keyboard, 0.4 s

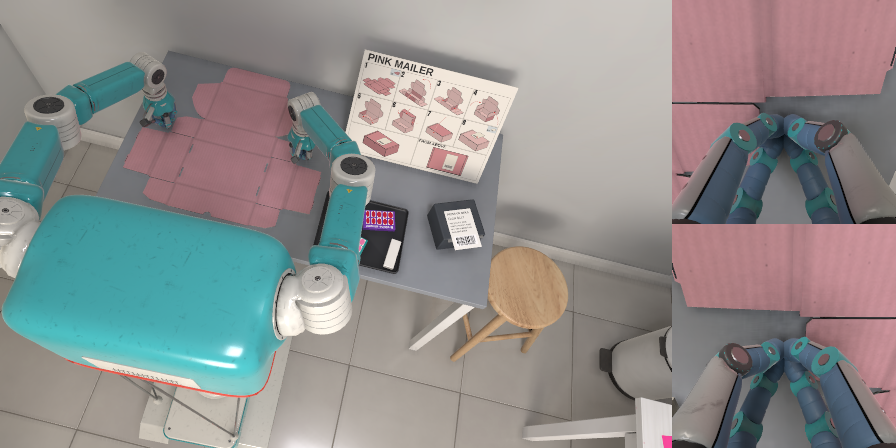R 30 1234 790, 1 100 1, -53 0 85, 1, tips 0 -7 124, 7 0 125, 0 7 125, -6 0 125. L -370 1238 876, 1 100 -2, -85 0 -53, 1, tips 0 7 124, 7 0 125, 0 -7 125, -7 0 125. Base. Camera 1256, 9 90 42, 99 -10 0

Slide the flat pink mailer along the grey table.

R> a3 f11 s13 x1 ring -1 0 0 L> a4 f11 s12 x1 thumb 0 -6 -5 index -10 0 -8 middle 0 9 -7 ring 10 0 -8
